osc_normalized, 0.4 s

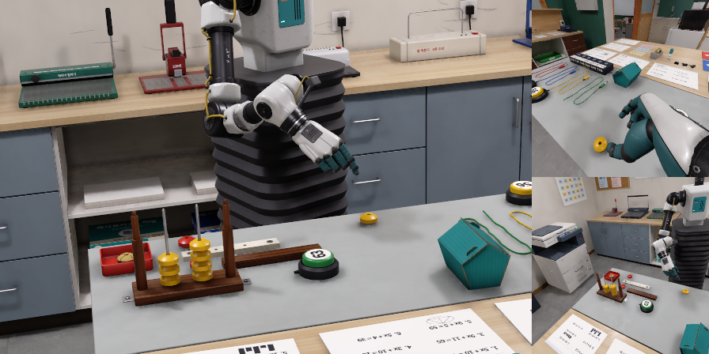R 537 -204 955, 6 57 -82, 99 -10 0, 33, tips 14 14 124, 15 80 126, 6 44 74, -10 40 66, -21 39 60. Base. Camera 2048 -1418 1590, -79 52 -32, 56 82 -6

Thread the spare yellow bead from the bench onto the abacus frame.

[-0.005, 0.019, 0.007, -0.005, 0.000, 0.000, 0.30, 0.000, 0.000, 0.000, 0.000, 0.000, 0.000, 0.000, 0.000, 0.000, 0.000, 0.000, 0.000, 0.000, 0.000, 0.000, 0.000, 0.004, 0.000]
